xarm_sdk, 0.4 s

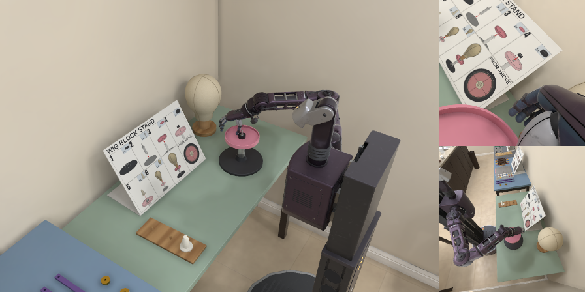R 529 -268 158, 15 6 -99, 92 35 16, 54, tips 14 9 105, 18 76 106, 3 76 105, -11 76 102, -23 78 91. Base. Camera -241 983 1288, 42 -64 -64, -83 -55 0
arm.set_servo_cartesian([528.7, -268.0, 158.3, 170.9, -0.4, 110.7])
arm.set_gripper_position(573)
arm.move_thumb(13.8, 8.9, 104.6)
arm.move_index(17.6, 75.8, 105.7)
arm.move_middle(3.3, 75.8, 105.4)
arm.move_ring(-10.9, 76.2, 102.3)
arm.move_little(-22.9, 77.6, 90.8)
base.move(0.0, 0.0, 0.0)

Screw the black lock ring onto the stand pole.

arm.set_servo_cartesian([499.2, -276.3, 158.3, 170.9, -0.2, 110.7])
arm.set_gripper_position(631)
arm.move_thumb(12.4, 2.6, 104.6)
arm.move_index(17.5, 75.9, 105.7)
arm.move_middle(3.4, 76.7, 105.4)
arm.move_ring(-10.8, 75.6, 102.1)
arm.move_little(-22.9, 77.1, 91.4)
base.move(-0.1, 0.0, 0.0)
